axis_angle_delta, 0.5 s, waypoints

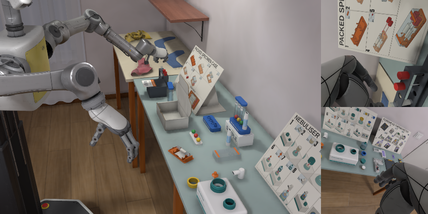R 496 -478 384, -17 5 -98, 95 -26 -17, 104, tips 9 -10 133, 25 112 135, 6 113 135, -11 113 131. L 598 779 166, -8 71 -70, -99 -15 -4, 13, tips 15 -29 134, 17 -71 136, 7 -47 80, -11 -43 71. Base. Camera 658 -1283 965, -3 88 -48, 100 3 0

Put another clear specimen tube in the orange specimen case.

right position: 0.0 0.0 0.0; rotation: 1.00 0.07 0.03 0.1; thumb: 0.0 0.0 0.0; index: 0.0 0.0 0.0; middle: 0.0 0.0 0.0; ring: 0.0 0.0 0.0
left position: 0.6 7.9 -1.1; rotation: 0.90 0.32 -0.29 9.7; gripper: 1.3; thumb: 0.0 0.0 0.0; index: 0.0 0.0 0.0; middle: 0.0 0.0 0.0; ring: 0.0 0.0 -0.1
base: 0.0 0.0 0.0
